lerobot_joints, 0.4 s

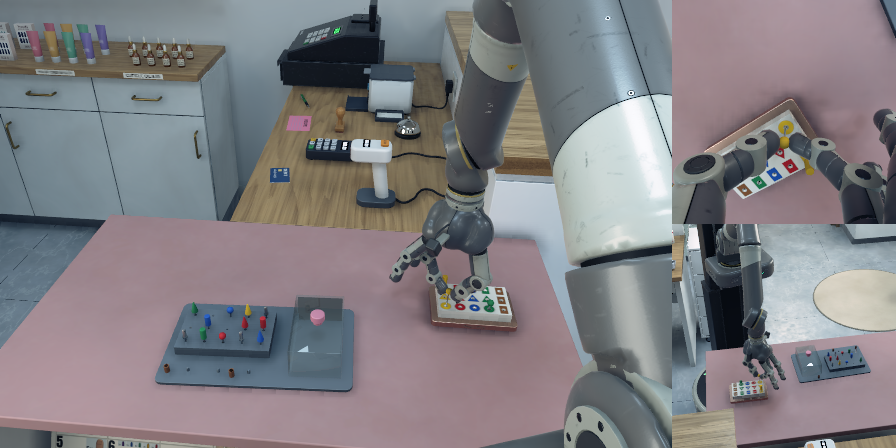R joints 6 46 -9 100 1 40 -68, 602 -131 78, 0 0 -100, 82 58 0, 7, tips 0 -16 176, 30 95 176, 0 14 178, -30 95 176. Torso joints 828. Base. Camera -74 253 697, 81 -21 -55, -24 -97 1
{"j1.pos": 6.5, "j2.pos": 45.7, "j3.pos": -9.1, "j4.pos": 100.4, "j5.pos": 0.8, "j6.pos": 40.4, "j7.pos": -67.9, "grip.pos": 5, "thumb_x.pos": 0.0, "thumb_y.pos": -16.1, "thumb_z.pos": 175.5, "index_x.pos": 30.3, "index_y.pos": 94.9, "index_z.pos": 176.4, "middle_x.pos": 0.0, "middle_y.pos": 14.3, "middle_z.pos": 177.6, "ring_x.pos": -30.3, "ring_y.pos": 95.2, "ring_z.pos": 176.0, "t1.pos": 827.7, "forward.pos": 0.0, "left.pos": 0.0, "turn_left.pos": 0.0}

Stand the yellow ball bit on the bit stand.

{"j1.pos": 6.6, "j2.pos": 46.5, "j3.pos": -8.9, "j4.pos": 100.1, "j5.pos": 1.1, "j6.pos": 39.7, "j7.pos": -67.8, "grip.pos": 0, "thumb_x.pos": 0.0, "thumb_y.pos": -8.5, "thumb_z.pos": 172.8, "index_x.pos": 30.3, "index_y.pos": 94.8, "index_z.pos": 176.5, "middle_x.pos": 0.0, "middle_y.pos": 2.5, "middle_z.pos": 172.8, "ring_x.pos": -30.3, "ring_y.pos": 95.2, "ring_z.pos": 176.3, "t1.pos": 827.7, "forward.pos": 0.0, "left.pos": 0.0, "turn_left.pos": 0.0}
